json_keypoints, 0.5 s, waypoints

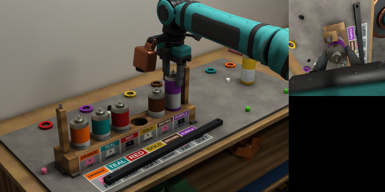R 650 -208 170, 0 0 -100, -95 30 0, 50. Base. Camera 29 897 738, 49 -75 -44, -84 -55 -1
{"arm": {"points": [650.1, -207.4, 289.8, 683.6, -218.2, 169.8, 616.5, -196.9, 169.8]}, "base": [0.0, 0.0, 0.000]}

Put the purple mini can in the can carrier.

{"arm": {"points": [650.2, -207.4, 249.8, 678.8, -216.7, 129.8, 621.2, -198.4, 129.8]}, "base": [0.5, 0.5, 0.000]}
